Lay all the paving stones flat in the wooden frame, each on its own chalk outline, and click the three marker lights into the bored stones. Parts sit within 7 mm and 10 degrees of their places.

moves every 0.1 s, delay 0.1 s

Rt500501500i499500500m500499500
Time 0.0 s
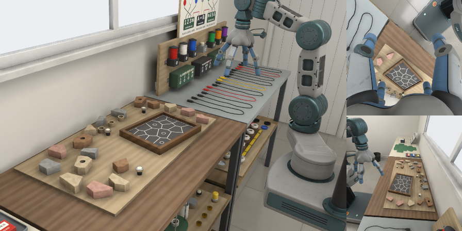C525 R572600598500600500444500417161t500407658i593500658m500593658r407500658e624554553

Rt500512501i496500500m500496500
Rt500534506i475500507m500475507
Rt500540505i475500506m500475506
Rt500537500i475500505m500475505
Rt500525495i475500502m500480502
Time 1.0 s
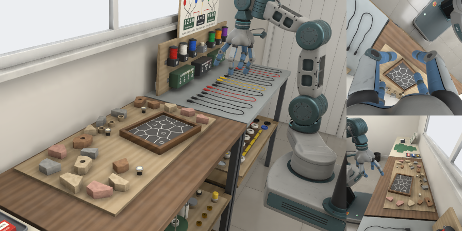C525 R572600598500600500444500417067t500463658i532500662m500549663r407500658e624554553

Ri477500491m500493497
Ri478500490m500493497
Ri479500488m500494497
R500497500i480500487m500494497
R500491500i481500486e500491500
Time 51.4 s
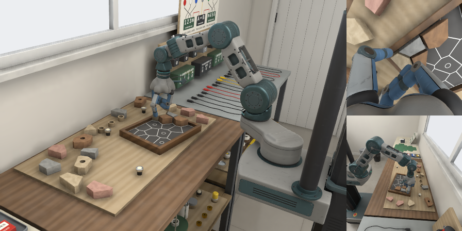C525 R497658614500600500448500415080t500451657i477500597m500550657r515500630e552563578

R504484514500521500500
R506489521500531500500
R507495525500537500500
R507498526500539500500
R507500526500540500500
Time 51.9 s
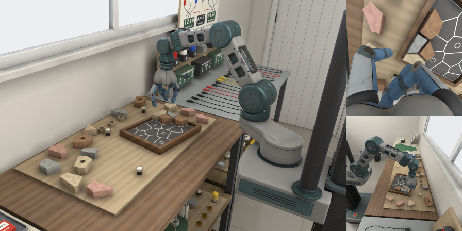C525 R499653625500600500411500455080t500451657i477500597m500550657r515500630e552564582

R507500526500540500500
R507502526500540500500
R507503526500540500500
R507506526500540500500
R507509525500539500500
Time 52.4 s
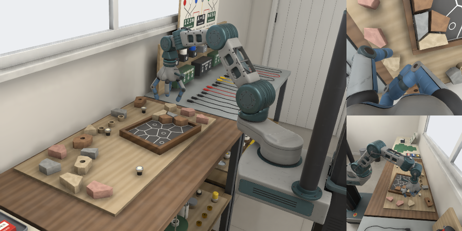C525 R503654638500600500402500521080t500451657i477500597m500550657r515500630e551568587

R506512522500534500500
R505512518501528500500
R503510513501520500500
R502507508501512500500
R501505504500505500500
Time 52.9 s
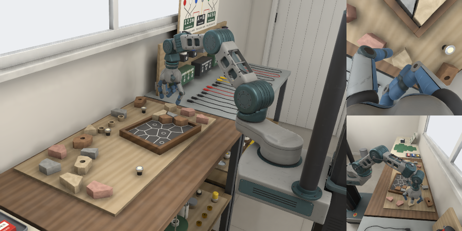C525 R506660648500600500426500568080t500451657i477500597m500550657r515500630e549574594

hold
hold
hold
R500504499
R500508499501500501500
R500512498
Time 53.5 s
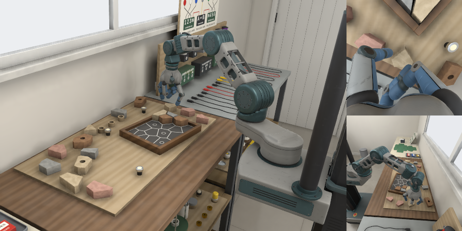C525 R506662648500600500427500568080t500451657i477500597m500550657r515500630e549575594

R500512499
R500510500
R500506500
R500503500
hold
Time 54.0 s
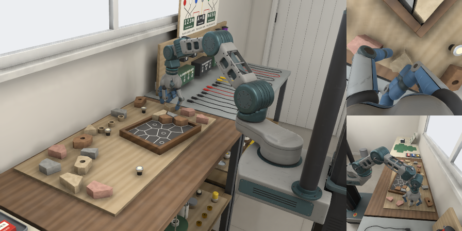C525 R506667647499600500427499568080t500451657i477500597m500550657r515500630e548576594

hold
hold
R500499500t500511500m500489500
Rt500515500m500485500
hold
hold
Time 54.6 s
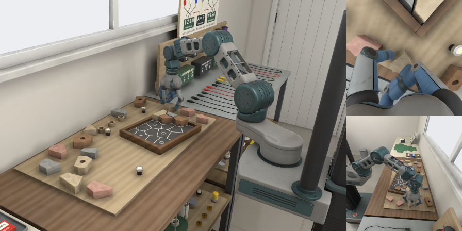C525 R506667647499600501427499568058t500462657i477500597m500539657r515500630e548576594

Rm500494500
Rt500504500m500491499
Rt500505500m500489498
Rt500507500m500487497
Rt500508499m500486496
Rt500509498m500484495
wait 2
R500494500
R500486499
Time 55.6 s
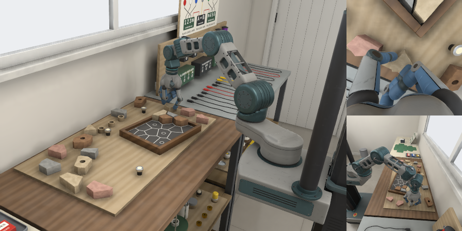C525 R506666647499600500427499568053t500464659i477500597m500536659r515500630e548576594

R500476493500497500500
R502472485500493500500
R503473471500486500500
R505477458500481500500
R506483449500477499500e518472469
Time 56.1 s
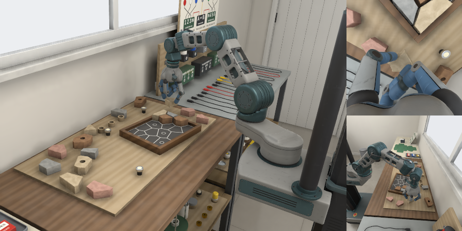C525 R507654638499600501418499557053t500464659i477500597m500536659r515500630e553564585

R506490445499475499500
R507496445499475499500
R506500445499475499500
R506502444499474499500
R506504446499475500500
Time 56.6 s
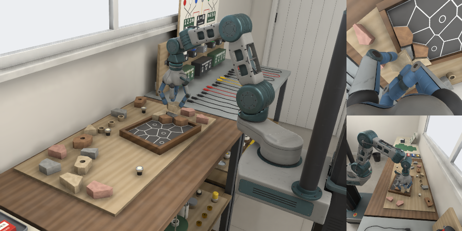C525 R510651609500600501401500515053t500464659i477500597m500536659r515500630e562554569

R506505453499478500500
R504505462500482499500
R503504474500488499500
R502503484499493500500
R501501493499497500500
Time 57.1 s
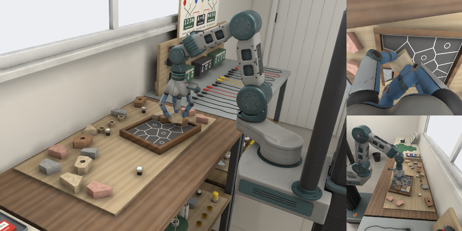C525 R512654589500600501402500482053t500464659i477500597m500536659r515500630e567551561

hold
hold
hold
hold
R499501500
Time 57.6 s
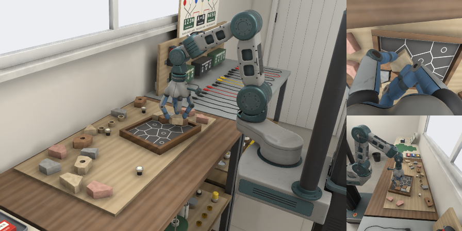C525 R512654588500600500402500481053t500464659i477500597m500536659r515500630e567551561

R499502500499499500500
R499504500
R500505501
R501505500
R501504500
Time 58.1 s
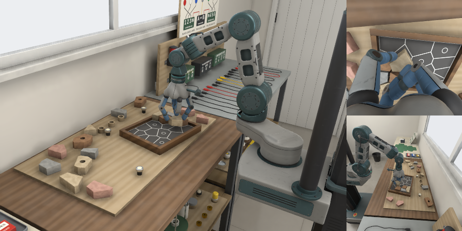C525 R512656588500600499402500480053t500464659i477500597m500536659r515500630e566551562

R500504500
R499505500
R500505499
R500505499
R500505500
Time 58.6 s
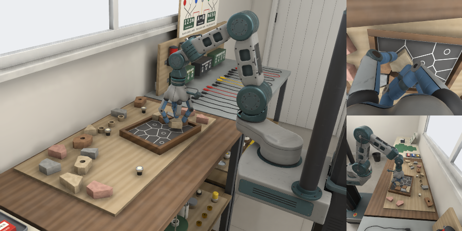C525 R512659588500600499402500480053t500464659i477500597m500536659r515500630e564552562

R500505500
R501505500
R501505500
R500505500
R500504500
